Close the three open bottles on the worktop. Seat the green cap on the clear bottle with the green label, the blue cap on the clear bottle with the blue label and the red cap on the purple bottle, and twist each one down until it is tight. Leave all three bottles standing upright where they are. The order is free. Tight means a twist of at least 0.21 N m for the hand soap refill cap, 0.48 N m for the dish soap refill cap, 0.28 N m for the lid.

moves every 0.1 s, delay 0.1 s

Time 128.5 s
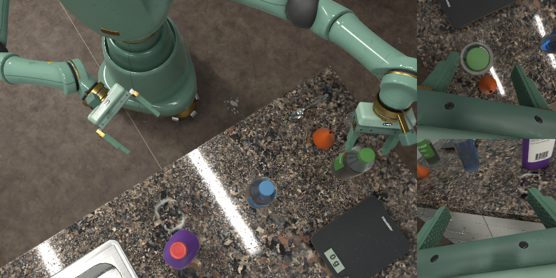C576 R458749315576535445441502419110e353753369 L588730304502591459400499493075e556712384

L486484521502455500500
L489486517500461499500
L493490512499474499500
L496494507499485499500
L496496505499488500500
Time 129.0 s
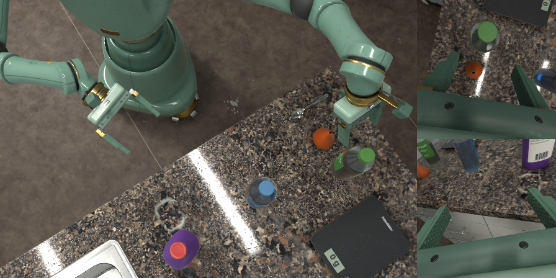C576 R458749315576535445441502419110e353753369 L583724311525591467420500440075e558714388

L496496505500489500500
L498497504500493500500
hold
hold
hold
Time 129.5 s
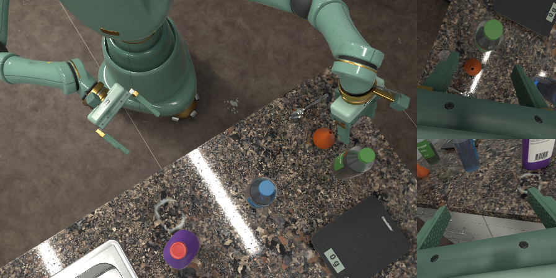C576 R458749315576535445441502419110e353753369 L582723313530591470429500430075e558714389

hold
hold
hold
hold
hold
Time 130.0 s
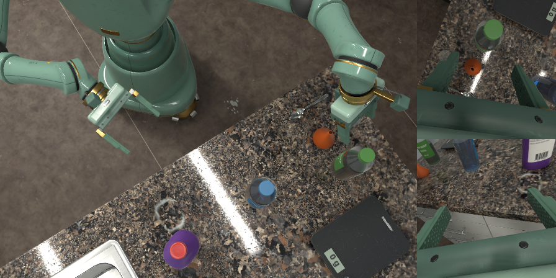C576 R458749315576535445441502419110e353753369 L582723313529591470428500430075e558714389

hold
hold
hold
hold
hold
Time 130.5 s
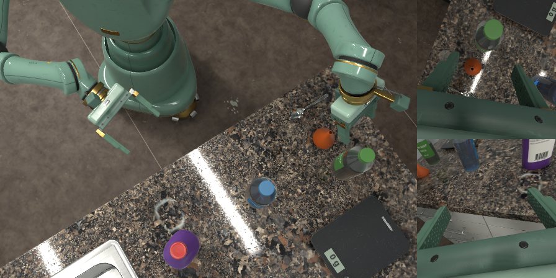C576 R458749315576535445441502419110e353753369 L582723313530591470428500430075e558714389

done
